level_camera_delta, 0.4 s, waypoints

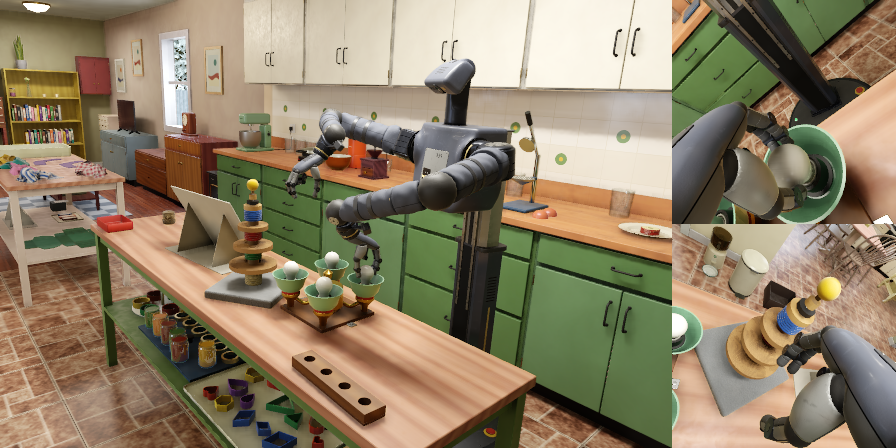R -93 333 1635, 0 100 0, -94 0 -33, 55, tips 14 12 124, 24 82 125, 6 82 125, -10 40 66, -22 39 60. L 109 523 1423, 0 100 1, -79 0 -62, 41, tips 16 -18 124, 24 -74 126, 6 -74 125, -10 -43 56, -22 -42 51. Base. Camera 663, 1 26 97, 100 -3 0

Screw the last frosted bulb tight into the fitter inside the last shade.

R500500499500501500501t500500500i500500501m500500500r500500500l500500500 L500499499499595500486t499490499i499506499m500505499r500501500l501500500 B500500500
